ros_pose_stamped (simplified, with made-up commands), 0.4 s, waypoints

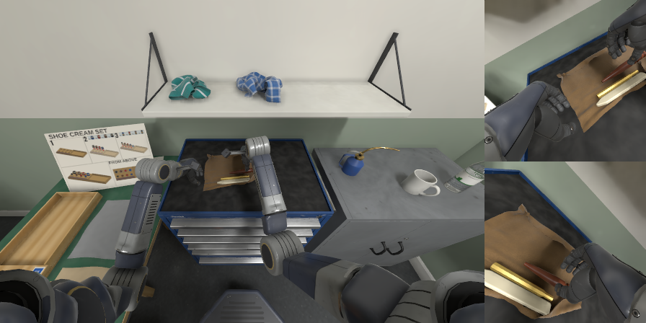R 619 -15 1006, 2 0 -100, 99 15 2, 30, tips 15 25 124, 21 70 125, 4 70 125, -13 70 122, -28 72 110. L 534 183 1018, 5 -24 -97, -100 0 -5, 31, tips 15 -24 125, 21 -70 125, 4 -70 125, -12 -70 121, -27 -72 109. Base. Head 0 46. Camera 115 1 1549, 70 0 -72, 0 -100 0
right_pose: {position: {x: 0.6186, y: -0.0153, z: 1.0062}, orientation: {x: 0.654, y: 0.757, z: 0.005, w: 0.006}}
right_gripper: {position: 0.0301}
right_thumb: {thumb_x: 0.0151, thumb_y: 0.0245, thumb_z: 0.1243}
right_index: {index_x: 0.0210, index_y: 0.0695, index_z: 0.1254}
right_middle: {middle_x: 0.0041, middle_y: 0.0697, middle_z: 0.1255}
right_ring: {ring_x: -0.0125, ring_y: 0.0696, ring_z: 0.1218}
right_little: {little_x: -0.0276, little_y: 0.0716, little_z: 0.1095}
left_pose: {position: {x: 0.5340, y: 0.1829, z: 1.0180}, orientation: {x: 0.699, y: -0.704, z: 0.106, w: 0.068}}
left_gripper: {position: 0.0307}
left_thumb: {thumb_x: 0.0153, thumb_y: -0.0239, thumb_z: 0.1248}
left_index: {index_x: 0.0209, index_y: -0.0696, index_z: 0.1255}
left_middle: {middle_x: 0.0036, middle_y: -0.0698, middle_z: 0.1250}
left_ring: {ring_x: -0.0123, ring_y: -0.0696, ring_z: 0.1215}
left_little: {little_x: -0.0272, little_y: -0.0716, little_z: 0.1090}
base: {forward: 0.0000, left: 0.0000, turn_left: 0.000}
head: {pan: 0.002, tilt: 0.798}

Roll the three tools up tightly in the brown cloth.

right_pose: {position: {x: 0.6161, y: -0.0142, z: 0.9782}, orientation: {x: 0.659, y: 0.752, z: -0.001, w: 0.001}}
right_gripper: {position: 0.0309}
right_thumb: {thumb_x: 0.0150, thumb_y: 0.0243, thumb_z: 0.1243}
right_middle: {middle_x: 0.0042, middle_y: 0.0693, middle_z: 0.1255}
right_little: {little_x: -0.0275, little_y: 0.0718, little_z: 0.1095}
left_pose: {position: {x: 0.5340, y: 0.1832, z: 1.0180}, orientation: {x: 0.699, y: -0.704, z: 0.106, w: 0.068}}
left_thumb: {thumb_x: 0.0154, thumb_y: -0.0240, thumb_z: 0.1248}
left_index: {index_x: 0.0210, index_y: -0.0698, index_z: 0.1258}
left_ring: {ring_x: -0.0123, ring_y: -0.0697, ring_z: 0.1215}
left_little: {little_x: -0.0271, little_y: -0.0716, little_z: 0.1090}
base: {forward: -0.0001, left: 0.0000, turn_left: 0.000}
